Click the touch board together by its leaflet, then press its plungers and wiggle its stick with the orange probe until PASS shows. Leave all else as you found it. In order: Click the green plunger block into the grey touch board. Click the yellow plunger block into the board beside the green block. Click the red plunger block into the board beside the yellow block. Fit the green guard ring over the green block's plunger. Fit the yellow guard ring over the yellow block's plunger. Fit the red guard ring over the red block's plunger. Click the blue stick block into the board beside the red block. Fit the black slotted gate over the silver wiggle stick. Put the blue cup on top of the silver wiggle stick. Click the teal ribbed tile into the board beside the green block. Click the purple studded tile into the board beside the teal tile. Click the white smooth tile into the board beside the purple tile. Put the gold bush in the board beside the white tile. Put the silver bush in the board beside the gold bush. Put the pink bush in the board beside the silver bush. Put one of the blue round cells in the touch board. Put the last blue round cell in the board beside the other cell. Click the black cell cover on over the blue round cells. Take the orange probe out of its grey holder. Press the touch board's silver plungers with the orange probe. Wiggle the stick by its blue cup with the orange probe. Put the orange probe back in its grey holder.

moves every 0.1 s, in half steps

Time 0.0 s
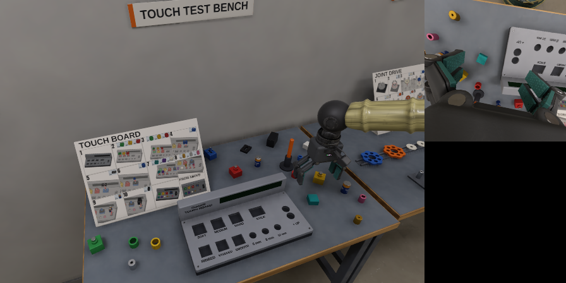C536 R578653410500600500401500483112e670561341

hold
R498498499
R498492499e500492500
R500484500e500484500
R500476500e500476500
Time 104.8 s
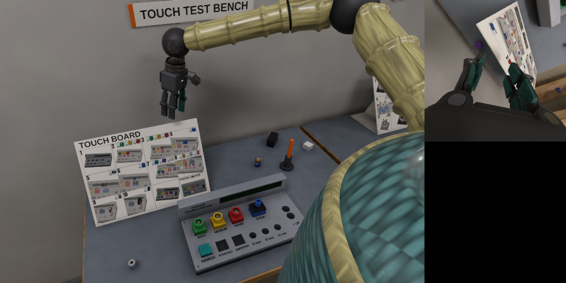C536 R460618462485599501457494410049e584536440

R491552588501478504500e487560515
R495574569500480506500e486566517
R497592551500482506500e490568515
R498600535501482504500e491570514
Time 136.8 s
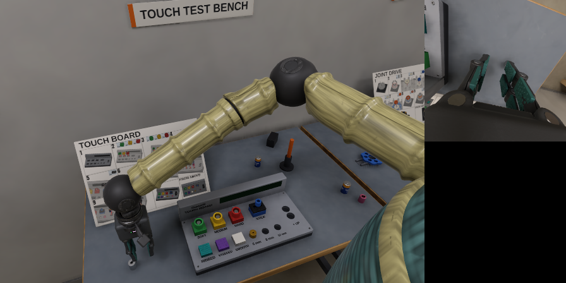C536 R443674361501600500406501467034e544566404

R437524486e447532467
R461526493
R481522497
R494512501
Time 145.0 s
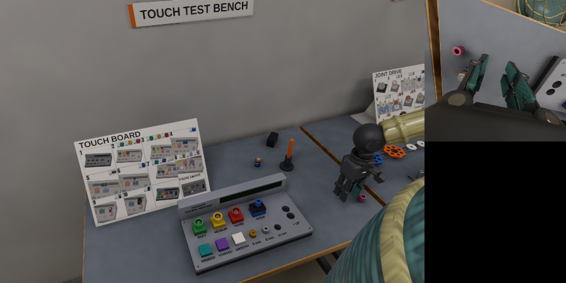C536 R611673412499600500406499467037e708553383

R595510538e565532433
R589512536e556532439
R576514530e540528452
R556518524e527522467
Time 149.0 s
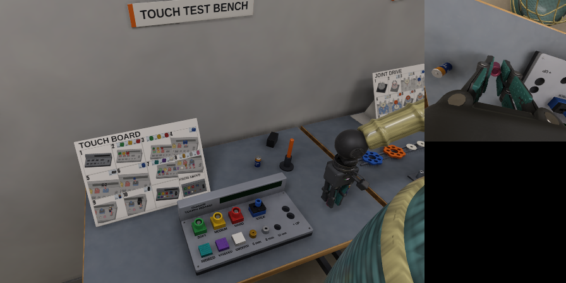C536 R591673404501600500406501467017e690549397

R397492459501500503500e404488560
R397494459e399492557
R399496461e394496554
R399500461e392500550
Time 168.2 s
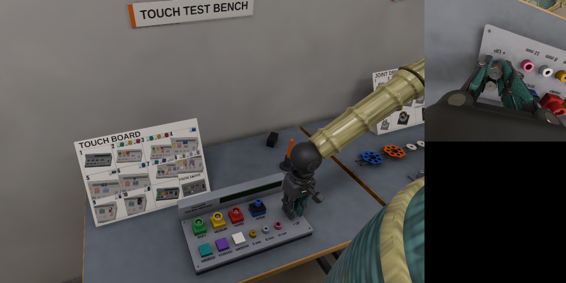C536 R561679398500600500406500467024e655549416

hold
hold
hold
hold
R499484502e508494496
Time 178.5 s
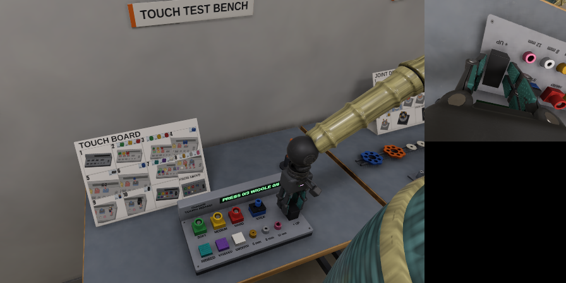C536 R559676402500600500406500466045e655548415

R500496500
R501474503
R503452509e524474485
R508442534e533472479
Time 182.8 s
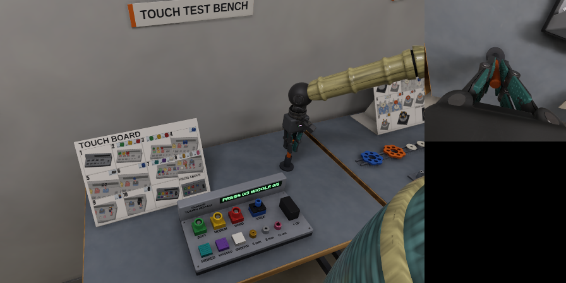C536 R573667468500600500406500467011e663552414

hold
hold
R498484499
R498458499
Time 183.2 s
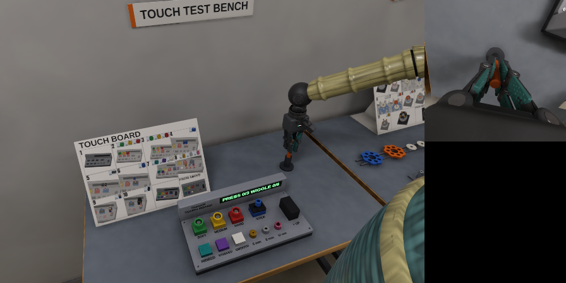C536 R573666468500600500406500467011e663551413

R496430495e515470486
R488412489e513464485
R472418474e501460488
R449438454e483462496
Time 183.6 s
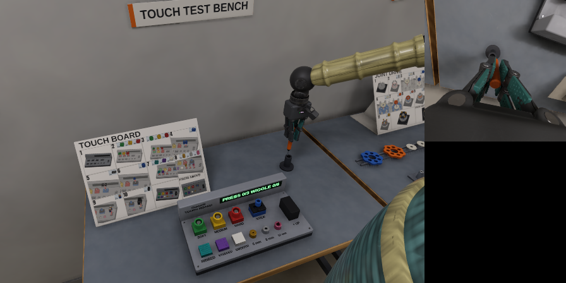C536 R570650466500600500406500467011e665543410

R432456440e470466501
R423464431e461468505
R422470430e457472507
R423476429e454474507
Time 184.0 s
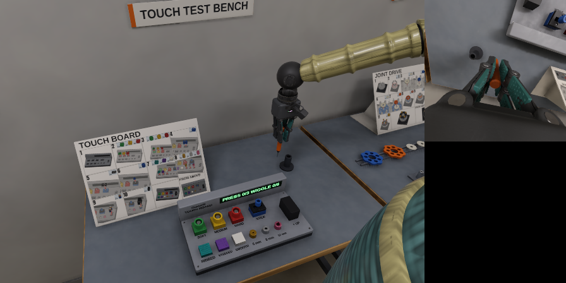C536 R555642452500600500406500467011e657536411

R424480430e451476508
R423482431e447478507
R422484430e441478509
R423488429e437480508
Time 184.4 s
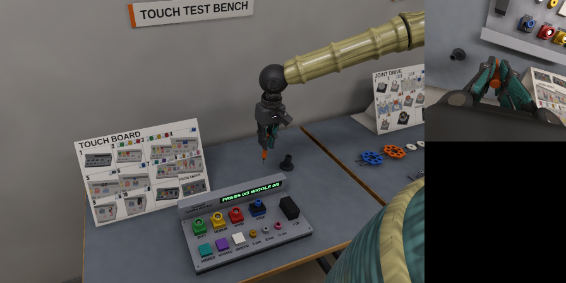C536 R538638437500600500406500467011e645531413

R421492427e435482507
R421494427e431486506
R423496429e426486506
R423498429e425488505
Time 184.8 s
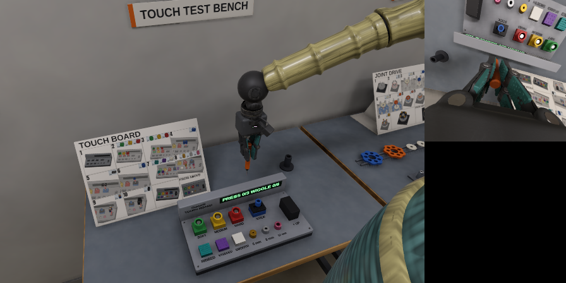C536 R522637421501600500406500467011e629527414

R421502427502500501500e421492502
R423506429e418494500
R423508429e416496499
R423510429e413498497
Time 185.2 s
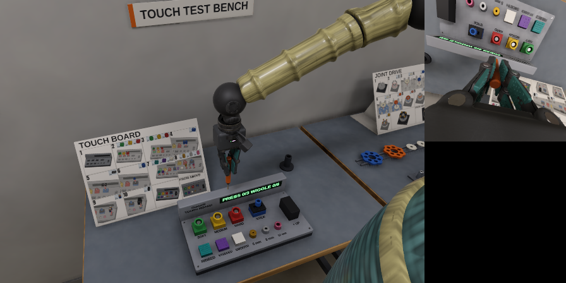C536 R505638405500600501406501467011e611525414

R424516430e412502494
R424520430e411508493
R432524437499500502500e418512493
R443526449e431514492
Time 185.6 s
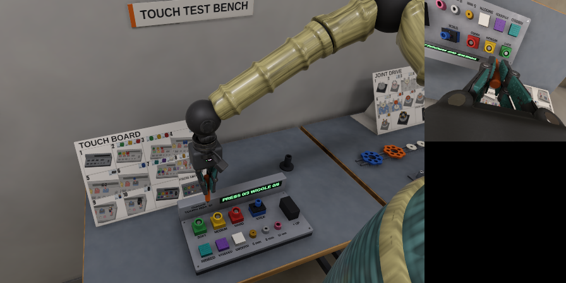C536 R489642391501600500406501467011e591526413

R460528463e448516494
R477528477e467516499
R490522491
R498512496
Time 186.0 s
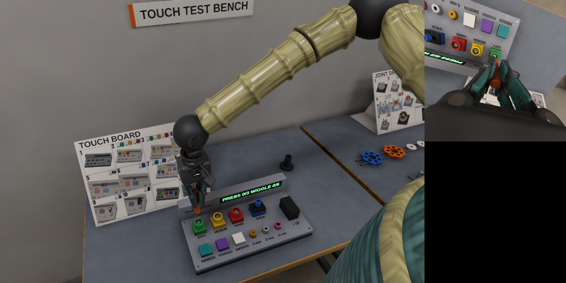C536 R483648385500600500406500467011e583529412

R501506498
hold
hold
hold
R501506503
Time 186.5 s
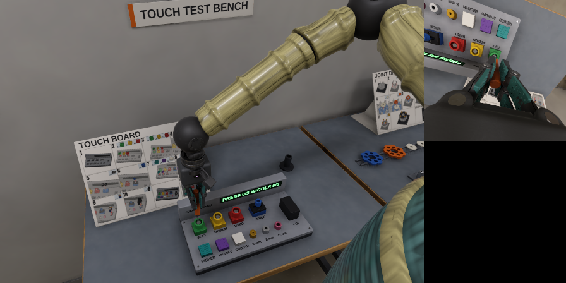C536 R483649385500600500406500467011e583530412

R502512504
R501518503
R500520500
R498520499
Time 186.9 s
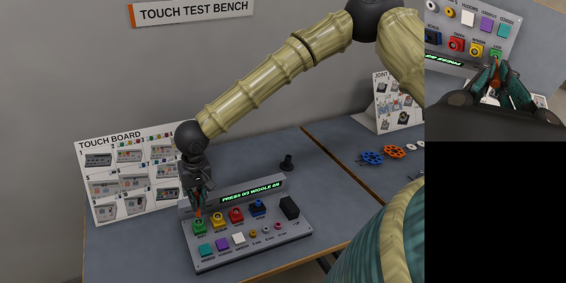C536 R483652386500600500406500467011e582531412

R500518500
Re502510504
hold
R500496500
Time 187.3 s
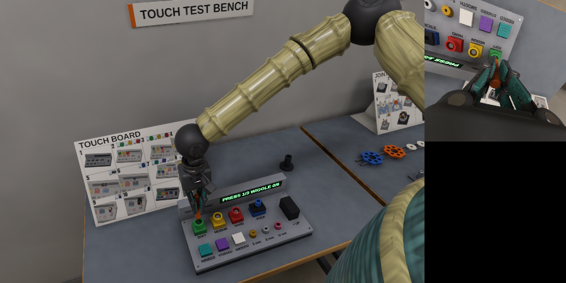C536 R483654386500600500406500467011e581533413

R500484500
R500478500
R506478502
R530480508e535488505
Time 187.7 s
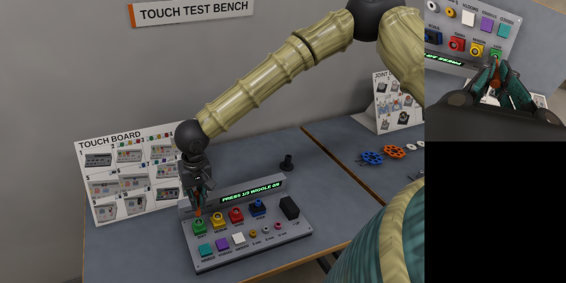C536 R483651386500600500406500467011e583530412

R557486519e561488510
R570498525e567492511
R565510525e558500510
R539518514e532506507
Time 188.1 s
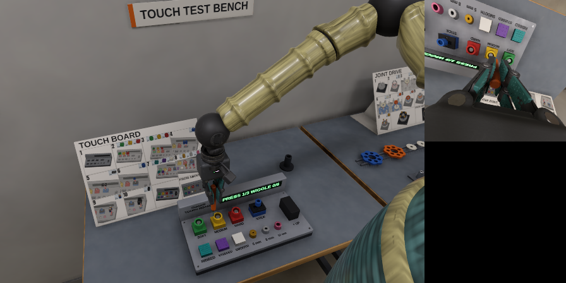C536 R497650391499600500406499467011e596529414

R512522503e504510505
R500524500e491510503
R498522499e491510503
R500514500
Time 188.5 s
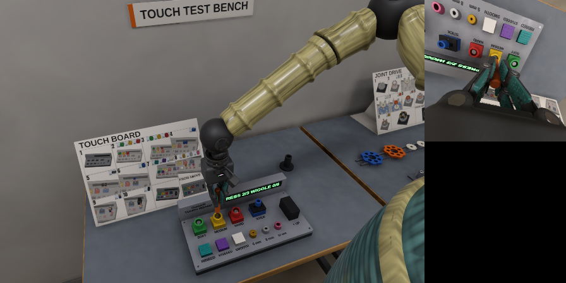C536 R498654391500600500406500467011e596531415

hold
R500498500
R500486500
R500478500
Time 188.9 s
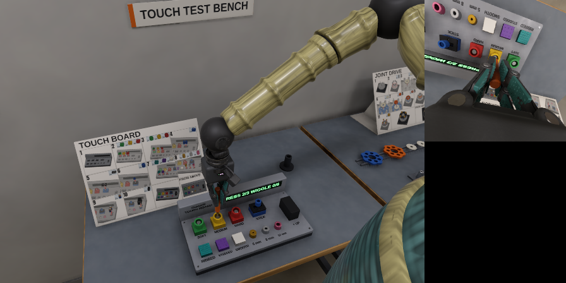C536 R498653391500600500406500467011e597530415

R504478501
R530480508e536490500
R557486519e563494504
R571498526e572498505
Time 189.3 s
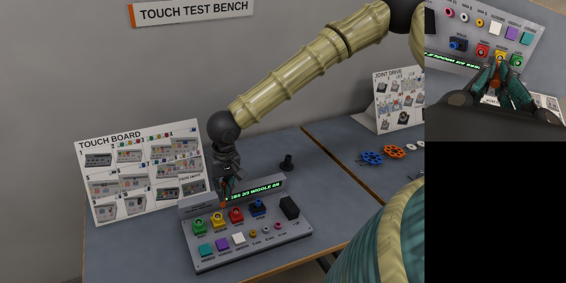C536 R504649393500600500406500467011e604527415

R568510524e563502504
R539518514e534508504
R511522505e502510504
R497524501e489510505
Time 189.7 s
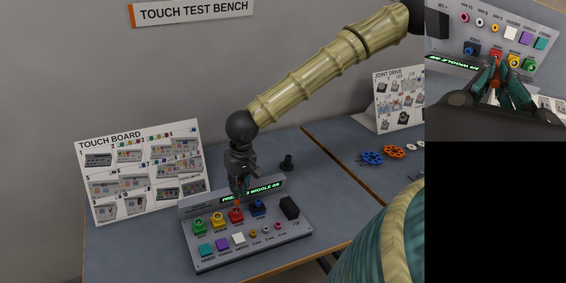C536 R514652397500600500406500467011e612528416

R498524499e489512505
R501518498e495510504
R500510500e498508503
R500498500e503502499
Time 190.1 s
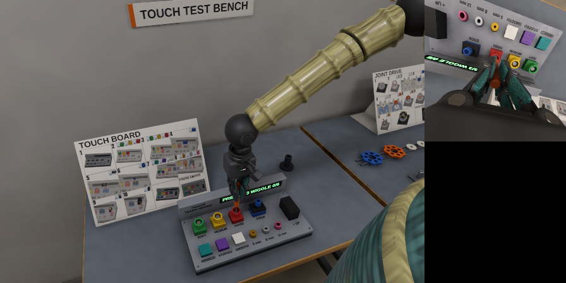C536 R514654396500600500406500467011e611529416

R500486500e505494496
R500480500e508490496
R503478499
R512472503
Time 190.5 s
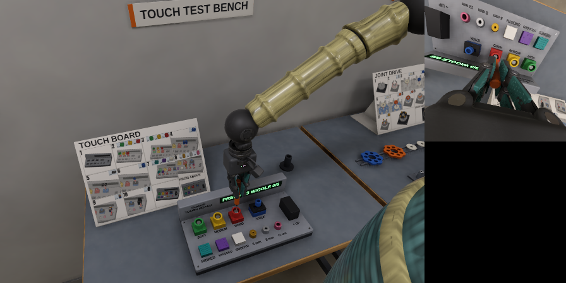C536 R514650397500600500406500467011e613527415

R525470510
R545474516e555488494
R560480519e568494493
R560488521e568496493
